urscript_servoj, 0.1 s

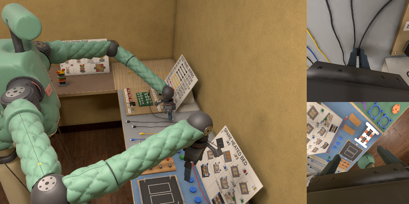R joints 98 75 -90 98 -87 97 -117, 729 -596 433, 0 0 -100, -65 -76 0, 110. L joints 74 40 -101 85 74 -61 -150, 861 227 28, 13 -5 -99, 36 93 1, 9. Torso joints 812. Base. Camera 423 -1307 1246, 17 81 -56, 98 -19 2
servoj([1.7140, 1.3048, -1.5757, 1.7076, -1.5191, 1.6897, -2.0345]) # right
rq_move(0) # right
servoj([1.2963, 0.6944, -1.7628, 1.4847, 1.2922, -1.0621, -2.6201]) # left
rq_move(235) # left
set_torso([0.812])
set_base([0.000, 0.000, 0.0000])

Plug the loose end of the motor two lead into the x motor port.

servoj([1.7148, 1.3043, -1.5754, 1.7066, -1.5186, 1.6911, -2.0349]) # right
servoj([1.3013, 0.7027, -1.7670, 1.4953, 1.2676, -1.0815, -2.3985]) # left
rq_move(255) # left
set_torso([0.811])
set_base([0.000, 0.000, 0.0001])
